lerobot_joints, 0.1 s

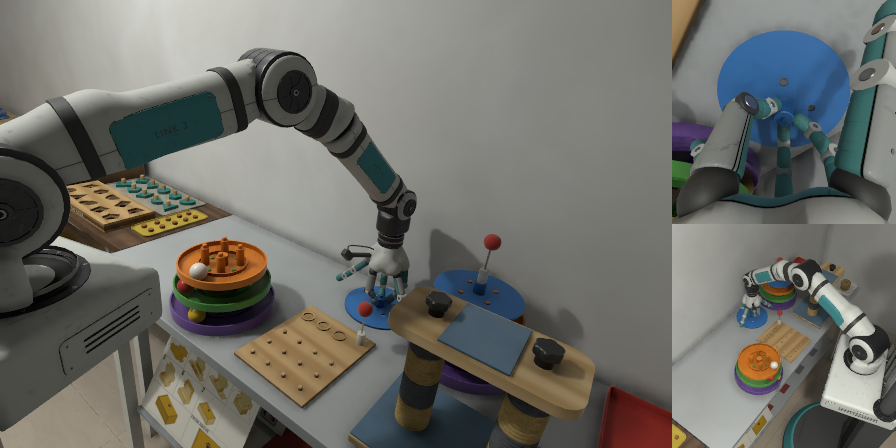R joints 26 66 65 0 48 -2, 660 -298 29, 0 0 -100, 91 -42 0, 22, tips 0 -18 147, 111 -36 131, 11 16 147, -12 16 147, -111 -36 131. Torso joints 746. Base. Camera -172 -459 583, 86 31 -40, 37 -92 9
{"j1.pos": 26.5, "j2.pos": 66.0, "j3.pos": 65.4, "j4.pos": 0.1, "j5.pos": 48.4, "j6.pos": -1.9, "grip.pos": 14, "thumb_x.pos": 0.0, "thumb_y.pos": -18.3, "thumb_z.pos": 146.9, "index_x.pos": 111.5, "index_y.pos": -36.1, "index_z.pos": 130.6, "middle_x.pos": 11.5, "middle_y.pos": 15.7, "middle_z.pos": 146.6, "ring_x.pos": -11.7, "ring_y.pos": 15.8, "ring_z.pos": 146.9, "little_x.pos": -111.1, "little_y.pos": -36.2, "little_z.pos": 130.8, "t1.pos": 745.8, "forward.pos": 0.0, "left.pos": 0.0, "turn_left.pos": 0.0}

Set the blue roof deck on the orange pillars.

{"j1.pos": 26.5, "j2.pos": 66.0, "j3.pos": 65.5, "j4.pos": 0.1, "j5.pos": 48.4, "j6.pos": -1.9, "grip.pos": 4, "thumb_x.pos": 0.0, "thumb_y.pos": -14.3, "thumb_z.pos": 144.9, "index_x.pos": 112.8, "index_y.pos": -36.2, "index_z.pos": 129.2, "middle_x.pos": 9.4, "middle_y.pos": 13.7, "middle_z.pos": 144.6, "ring_x.pos": -9.7, "ring_y.pos": 12.8, "ring_z.pos": 144.9, "little_x.pos": -112.5, "little_y.pos": -37.3, "little_z.pos": 129.4, "t1.pos": 745.8, "forward.pos": 0.0, "left.pos": 0.0, "turn_left.pos": 0.0}
